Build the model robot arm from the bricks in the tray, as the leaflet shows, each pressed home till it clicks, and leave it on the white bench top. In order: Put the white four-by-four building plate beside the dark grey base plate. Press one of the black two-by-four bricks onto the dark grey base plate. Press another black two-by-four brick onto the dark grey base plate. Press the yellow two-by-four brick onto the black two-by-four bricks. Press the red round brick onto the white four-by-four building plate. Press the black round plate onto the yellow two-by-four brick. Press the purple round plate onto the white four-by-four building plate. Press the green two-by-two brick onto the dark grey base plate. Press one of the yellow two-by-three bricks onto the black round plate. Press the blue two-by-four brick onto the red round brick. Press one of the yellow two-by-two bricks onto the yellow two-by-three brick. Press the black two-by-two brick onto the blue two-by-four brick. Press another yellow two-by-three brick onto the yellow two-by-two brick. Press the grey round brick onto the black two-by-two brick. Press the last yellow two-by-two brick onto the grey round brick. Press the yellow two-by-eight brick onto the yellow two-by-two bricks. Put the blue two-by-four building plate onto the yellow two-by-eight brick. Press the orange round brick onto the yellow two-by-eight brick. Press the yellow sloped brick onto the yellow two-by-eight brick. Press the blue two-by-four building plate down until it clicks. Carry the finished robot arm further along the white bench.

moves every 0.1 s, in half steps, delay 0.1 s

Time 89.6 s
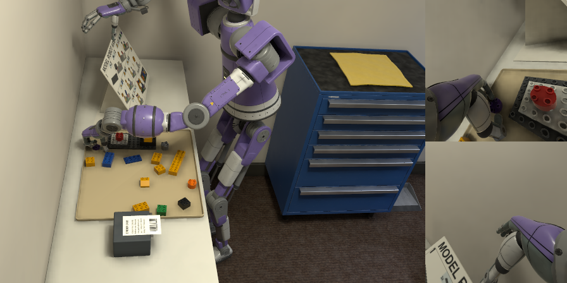C538 R410698654465592482418461458096t515488623i521606624m504606625r487607622e473649743 L417784582501600500586500449022t517479606i517427607m506457574r490459566e509727571

Lt499501500
Li499499500
hold
Lt501497500i500502500
Lt501495500i501505500
L499502498500498500500
Lt500497500i500505500
Lt500501500i500502500
Lm500500499r500500499
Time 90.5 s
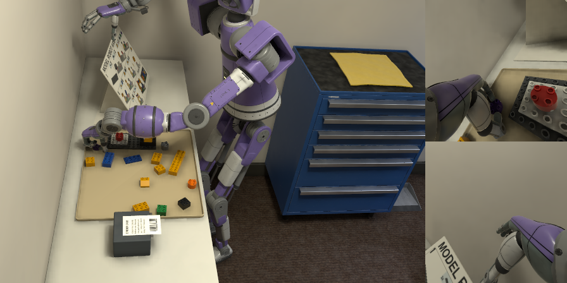C538 R410698654465592482418461458096t515488623i521606624m504606625r487607622e473649743 L416784582500600500587500450016t517475606i517432608m506457574r490459566e509727571

Lt500499499i501503499m500500497r500500497
hold
Lt500496499i500504499m500500497r500500497
Lm500500497r500500497
Lt500496499i500504499m500500497
L500500500m500500497r500500497
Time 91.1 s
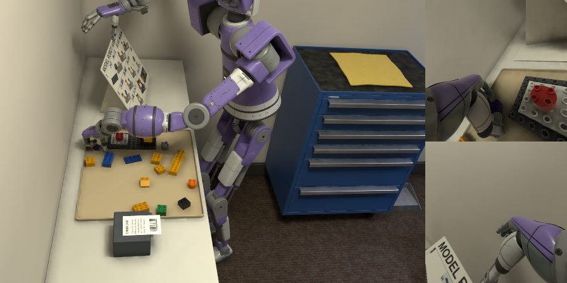C538 R410698654465592482418461458096t515488623i521606624m504606625r487607622e473649743 L416784582500600500587500450015t517475606i517433607m506457570r490459562e509727571

L500496500t500497499m500500497r500499497
L500488500
L500480500m500500497r500499498
L501476502500502500500
L508482502500508500500
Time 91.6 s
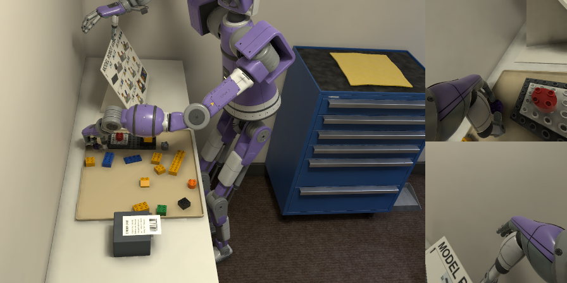C538 R410698654465592482418461458096t515488623i521606624m504606625r487607622e473649743 L417781582500600500587500450015t517474606i517433608m506457566r490458558e509727570

L517488503500514500500
L531490506500524500500
L539486507500532500500
L542484508500534500500
L543486510502534499500
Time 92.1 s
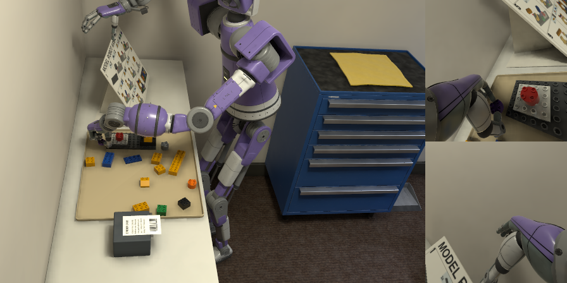C538 R410698654465592482418461458096t515488623i521606624m504606625r487607622e473649743 L423777583500600499576500435014t517474606i517433608m506457565r490458558e513728566

L544486508502536499500
L543484507502536499500
L542486508502536499500
L543490510502536499500
L544496508499534498500
